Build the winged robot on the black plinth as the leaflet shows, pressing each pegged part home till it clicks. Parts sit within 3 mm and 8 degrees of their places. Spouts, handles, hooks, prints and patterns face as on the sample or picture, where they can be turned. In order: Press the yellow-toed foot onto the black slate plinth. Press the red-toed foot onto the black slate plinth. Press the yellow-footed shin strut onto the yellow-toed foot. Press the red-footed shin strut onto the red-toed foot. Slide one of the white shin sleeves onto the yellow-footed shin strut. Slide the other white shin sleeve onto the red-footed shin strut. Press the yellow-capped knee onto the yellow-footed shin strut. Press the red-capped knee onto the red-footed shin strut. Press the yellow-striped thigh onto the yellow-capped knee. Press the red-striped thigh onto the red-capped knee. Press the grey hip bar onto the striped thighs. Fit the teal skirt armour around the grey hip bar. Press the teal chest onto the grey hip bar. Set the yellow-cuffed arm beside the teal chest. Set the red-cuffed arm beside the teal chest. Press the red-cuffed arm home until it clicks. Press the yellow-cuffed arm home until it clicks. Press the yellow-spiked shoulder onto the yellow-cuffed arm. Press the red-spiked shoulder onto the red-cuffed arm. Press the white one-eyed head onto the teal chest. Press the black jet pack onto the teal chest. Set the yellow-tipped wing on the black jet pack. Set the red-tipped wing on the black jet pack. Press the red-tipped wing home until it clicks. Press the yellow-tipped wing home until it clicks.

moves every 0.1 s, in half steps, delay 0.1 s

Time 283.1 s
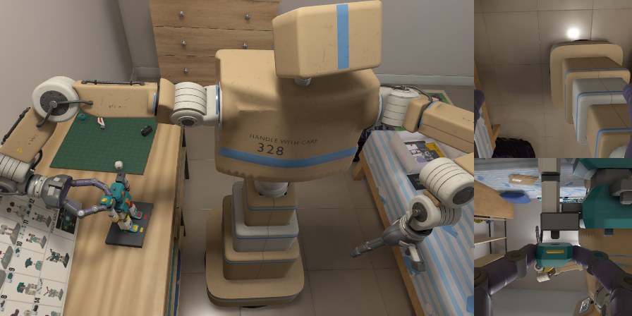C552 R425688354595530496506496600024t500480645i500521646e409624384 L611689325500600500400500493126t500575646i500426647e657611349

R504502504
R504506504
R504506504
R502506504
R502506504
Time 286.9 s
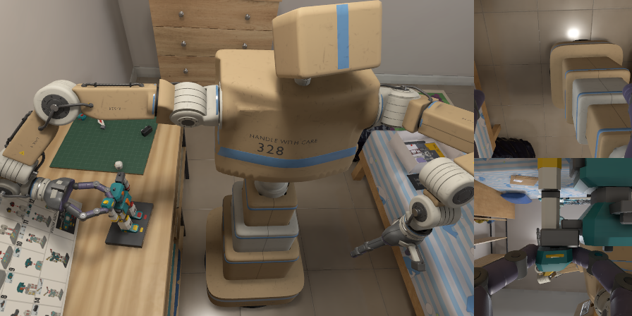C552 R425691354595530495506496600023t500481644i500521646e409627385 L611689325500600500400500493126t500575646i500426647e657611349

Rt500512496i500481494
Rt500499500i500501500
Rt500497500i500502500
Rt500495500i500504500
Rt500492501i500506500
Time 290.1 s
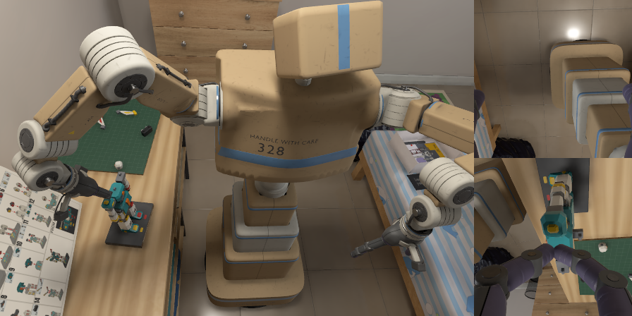C552 R426680354513594533403506522000t500494646i500507647e462578356 L611689325500600500400500493126t500575646i500426647e657611349

R504514504501484508500t500513493i500479488
Rt500506497i500489495
Rt500500499i500497498
Ri500497499
R500498502t500501499
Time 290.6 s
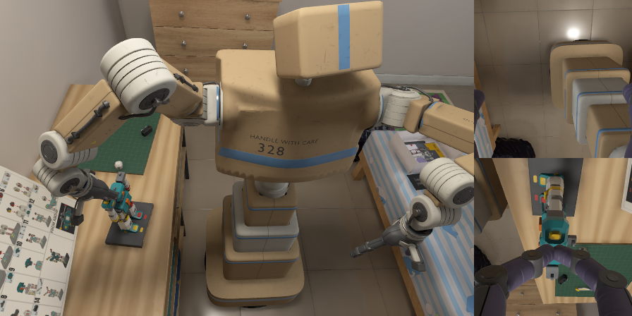C552 R426683354503594534400500508000t500494645i500506646e469579352 L611689325500600500400500493126t500575646i500426647e657611349

R500502502
R500506502i500497498
R500508502
R502508502
R502510502
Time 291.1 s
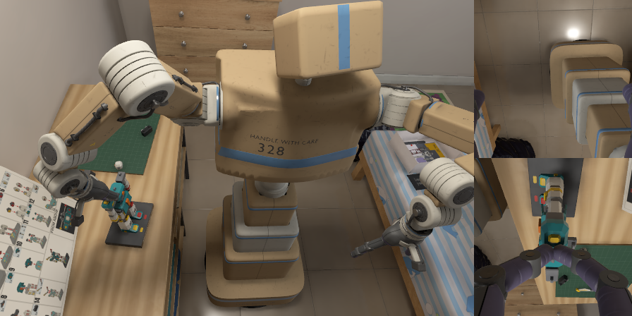C552 R426684354503594534400500508000t500493645i500507646e468580351 L611689325500600500400500493126t500575646i500426647e657611349

R502512504t500509495i500486493
R500516504t500525485i500464475
R500518504t500536472i500451453
Rt500532476i500454460
hold
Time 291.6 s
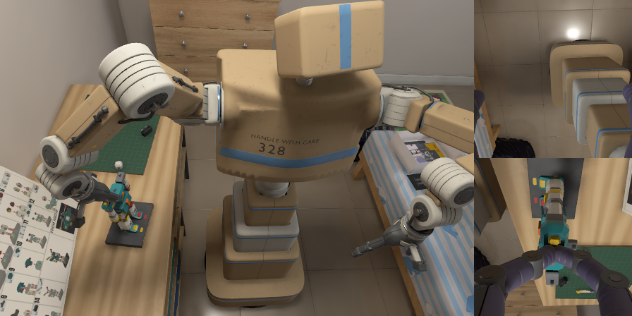C552 R427685354503594534400500508000t500496643i500506644e468581350 L611689325500600500400500493126t500575646i500426647e657611349

Rt500497503i500505503
R499516506500500498500
Rt500498503i500504502
R499516506t500500501i500495499
Rt500499500i500495499
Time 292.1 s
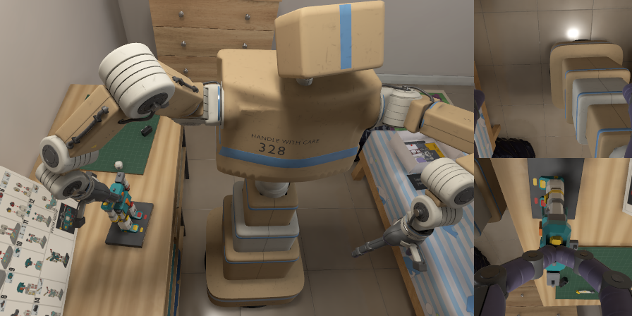C552 R427685354503594534400500508000t500497644i500508644e467581350 L611689325500600500400500493126t500575646i500426647e657611349

R499520506
R499522506
Rt500501501i500494499
hold
Rt500503500i500492498
R499520506t500504499i500490497
R499516506
R499506506t500505499i500488496
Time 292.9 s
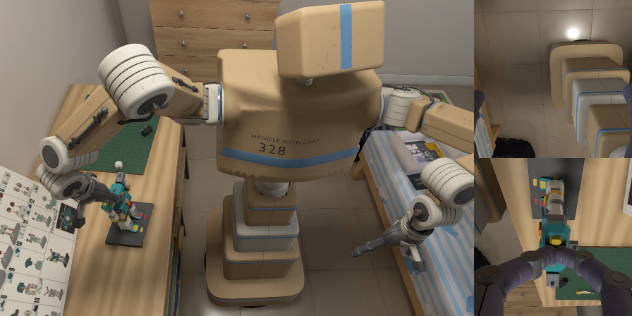C552 R427686354503594534400500508000t500496643i500507644e467581350 L611689325500600500400500493126t500575646i500426647e657611348

R499496506t500504499i500489496
R501488506t500498501i500497499
R500484504t500492502i500505501
Rt500489502i500509502
hold
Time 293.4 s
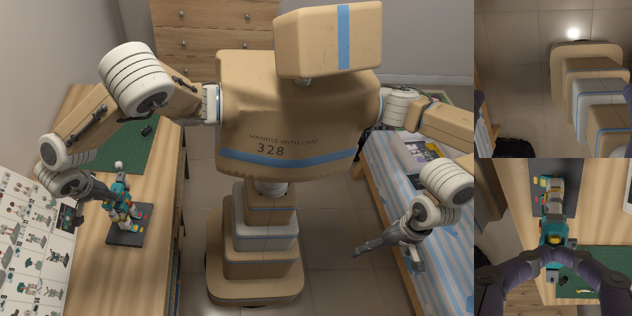C552 R426684354503594534400501508000t500492645i500507645e468580351 L611689325500600500400500493126t500575646i500426647e657611349

hold
Rt500499500
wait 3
R500498502
hold
hold
R489480513498504502500e495490514
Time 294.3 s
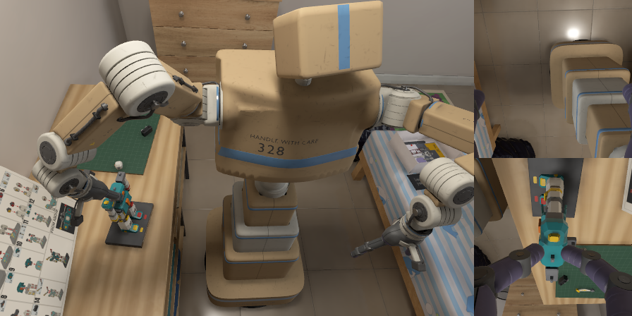C552 R426684354503594534400500508015t500483646i500515646e468580351 L611689325500600500400500493126t500575646i500426647e657611349

R474468526498508504500t500494500i500507500e492484523
R454488544497518510500t500489500i500512500
R437522558495530514500
R427544564494540519500
R429550562494542521500
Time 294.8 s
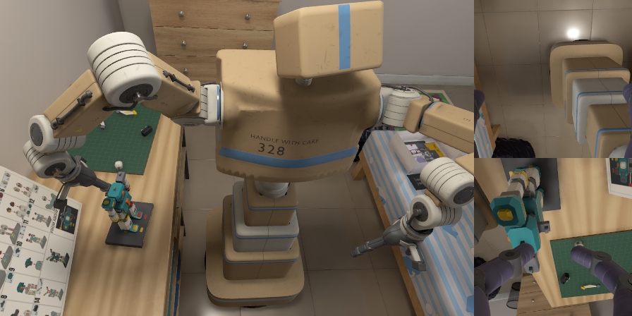C552 R415684364502595531403493525035t500473646i500526646e462579355 L611689325500600500400500493126t500575646i500426647e657611349

R431550562492546523500
R431550562490548523500e420526527
R431550562488552523500
R429552564488554523500
R429550564488554523500
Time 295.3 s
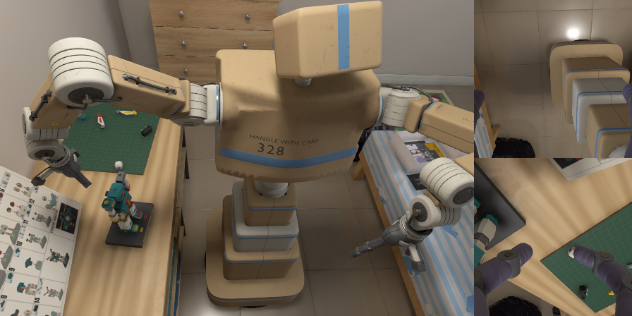C552 R396698380495597524426481565038t500473646i500527646e442586360 L611689325500600500400500493126t500575646i500426647e657611349

R431550562486556521500
R431552562484556521500e431550544
R433550560484554519500e441558535
R433548562483552517500e445564535
R431550562483552515500e447570539
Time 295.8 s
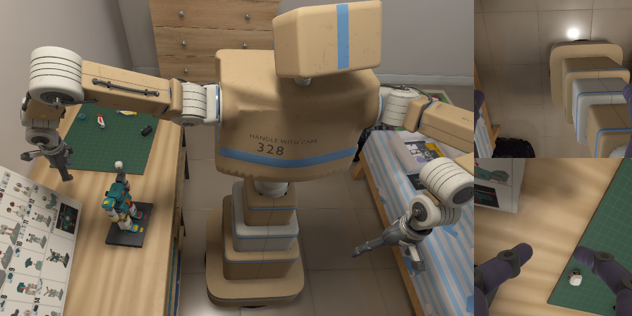C552 R378712396489598515470482594038t500473646i500527646e423598371 L611689325500600500400500493126t500575646i500426647e657611349

R429552562483552515500e450578544
R431552560485548513500e458582544
R433554558485544513500e462588549
R442554551485538511500e470586553
R461554537487530509500e481574542
